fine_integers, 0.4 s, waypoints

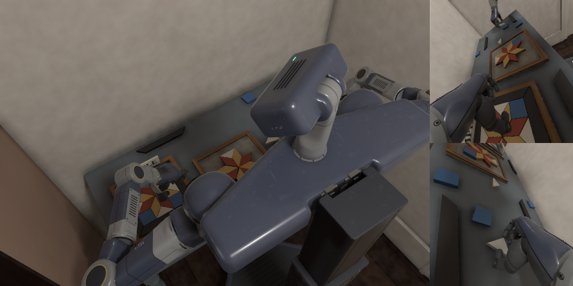R 361 -462 9, 0 0 -100, 58 81 1, 17, tips 17 25 107, 17 69 108, 6 44 69, -9 40 61, -21 40 55. L 372 223 86, 0 0 -100, -26 97 0, 33, tips 16 -14 108, 16 -80 110, 6 -43 74, -10 -40 66, -22 -39 59. Base. Camera -238 335 1133, 54 -25 -81, -52 -85 -8
36116,-46237,936,9572,29889,69,1662,1683,2456,10668,1702,6869,10770,610,4367,6874,-945,4012,6127,-2078,4029,5529,37168,22272,8648,4148,-31117,68,3298,1553,-1377,10845,1593,-8002,10967,616,-4349,7423,-956,-4015,6566,-2157,-3936,5910,0,0,0

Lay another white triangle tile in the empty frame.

36088,-46169,1614,9582,29889,82,212,1676,2860,10546,1707,6588,10614,610,4464,6506,-1040,4099,5845,-2085,4051,5260,37158,22273,8656,4148,-31119,74,3307,1548,-1370,10850,1593,-8018,10970,618,-4365,7366,-957,-4018,6579,-2141,-3933,5905,-18,0,0
